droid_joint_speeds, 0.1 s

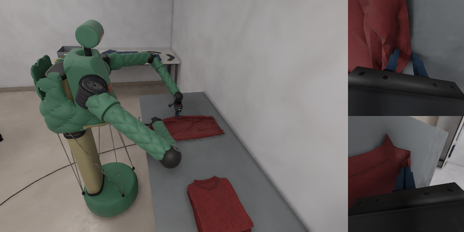R joints 63 39 -108 124 44 -24 81, 468 83 831, 0 78 -62, -29 59 75, 2. L joints 84 43 -115 106 75 -64 68, 698 193 821, 0 0 -100, 0 100 0, 33. Torso joints 777. Base. Camera 317 -1151 1814, 21 79 -58, 98 -21 5

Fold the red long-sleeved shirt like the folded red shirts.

[0.00, 0.00, 0.00, 0.00, 0.00, 0.00, 0.00, 1.00, -0.01, -0.02, 0.01, -0.02, 0.01, 0.00, 0.00, 0.75, -0.001, 0.000, 0.000, 0.00]
